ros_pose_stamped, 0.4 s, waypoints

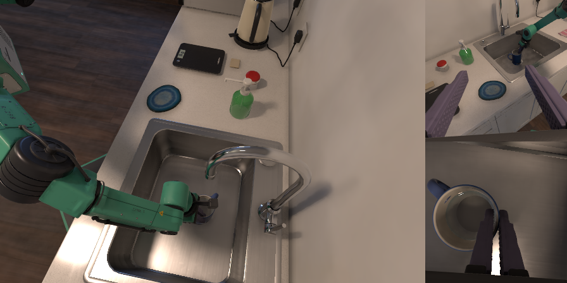R 370 -601 818, 26 -22 -94, -67 -74 -1, 7. L 363 97 1321, 24 -89 -38, -97 -25 -2, 80. Camera 264 -718 1581, 34 39 -85, 82 -56 7
right_pose: {position: {x: 0.3698, y: -0.6008, z: 0.8183}, orientation: {x: 0.919, y: -0.355, z: 0.162, w: 0.059}}
right_gripper: {position: 0.0067}
left_pose: {position: {x: 0.3630, y: 0.0965, z: 1.3210}, orientation: {x: 0.653, y: -0.513, z: 0.446, w: 0.335}}
left_gripper: {position: 0.0800}

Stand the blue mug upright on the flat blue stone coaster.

right_pose: {position: {x: 0.3689, y: -0.6016, z: 0.8606}, orientation: {x: 0.920, y: -0.350, z: 0.164, w: 0.062}}
right_gripper: {position: 0.0000}
left_pose: {position: {x: 0.3625, y: 0.0965, z: 1.3212}, orientation: {x: 0.653, y: -0.513, z: 0.445, w: 0.334}}
